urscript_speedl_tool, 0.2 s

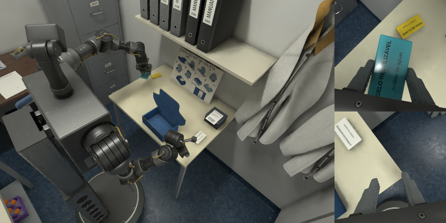R 159 1003 533, 39 91 15, 36 0 -93, 40. L -115 1000 1213, 9 91 40, 97 1 -23, 57. Base. Camera 1138, 4 77 64, 100 -5 0

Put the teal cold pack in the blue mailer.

speedl(in_tool([0.000, 0.000, 0.000, 0.00, 0.00, 0.00]), a=5) # right
rq_move(161) # right
speedl(in_tool([-0.172, 0.133, -0.077, -0.36, 0.01, 0.85]), a=5) # left
rq_move(145) # left
set_base([0.000, 0.000, 0.00])
